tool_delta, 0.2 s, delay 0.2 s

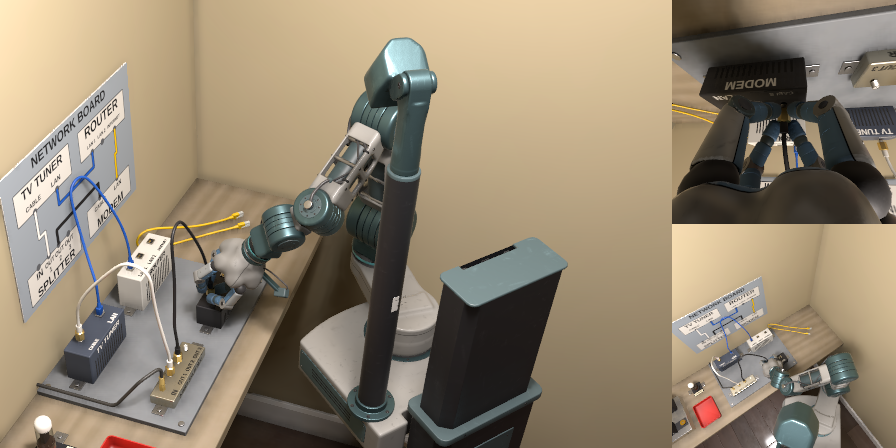R -165 1220 1360, -54 81 24, -81 -41 -42, 17, tips 0 -18 156, 19 0 157, 0 17 157, -18 0 157. Base. Camera 1312, 4 61 79, 100 -7 0

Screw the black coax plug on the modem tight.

R498499499464539426506t500498500i503500500m500504500r496500500 B500500500
